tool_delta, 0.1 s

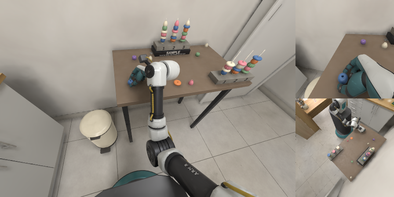R -61 392 414, -63 77 -12, -19 0 98, 18, tips 15 24 125, 15 70 126, 6 44 74, -10 40 66, -22 39 59. Base. Head -14 37. Camera 409, 5 79 62, 100 -6 0

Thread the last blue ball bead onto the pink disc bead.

R500500500500500500493t500503500i500494500m500500500r500500499l500500500 B500500500
